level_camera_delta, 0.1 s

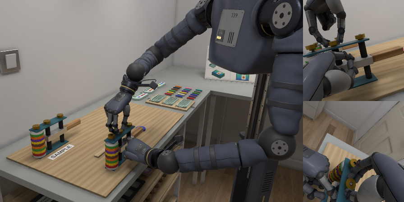R -101 431 850, 0 100 0, -62 0 -79, 18, tips 15 30 124, 24 63 125, 6 63 125, -10 43 56, -22 42 51. L -45 530 850, -23 73 64, 77 54 -33, 0, tips 33 -78 94, 29 -110 122, 6 -40 64, -10 -37 59, -22 -38 54. Camera 1423, 1 35 94, 100 -4 0

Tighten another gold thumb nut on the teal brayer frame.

R497500498500554501485t501512497i499494498m500495498r500500500l501499501 L502512499497500496500t500500500i494525506m500500500r500500500l501501500
